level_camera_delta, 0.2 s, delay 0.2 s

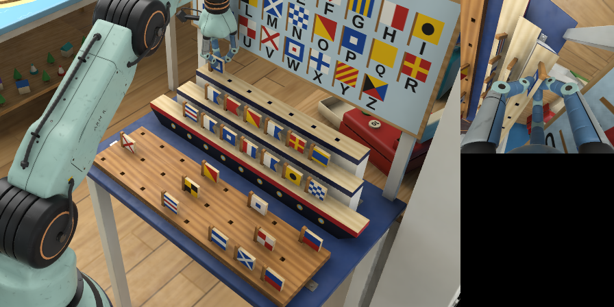R -13 778 1162, 3 100 5, 68 -5 73, 4, tips 0 -14 146, 6 5 144, -7 5 144. Base. Camera 1733, 2 69 72, 100 -2 0

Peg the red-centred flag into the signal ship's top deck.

R501508500500500500496t500519489i498488496m503489496 B500500500
